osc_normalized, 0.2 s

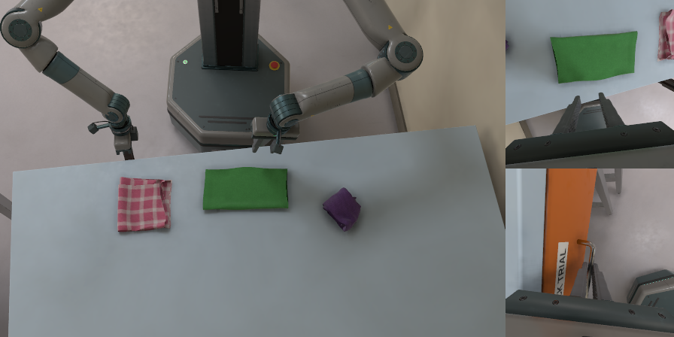R 564 -306 678, 34 5 -94, -93 -14 -34, 12. L 580 134 896, 2 -18 -98, 8 -98 18, 44. Base. Camera 1205 67 2430, -34 2 -94, -3 100 3

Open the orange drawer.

[-0.072, -0.016, 0.005, -0.001, 0.000, -0.008, 1.00, 0.000, 0.000, 0.000, 0.000, 0.000, 0.000, 0.31, 0.000, 0.000, 0.000]
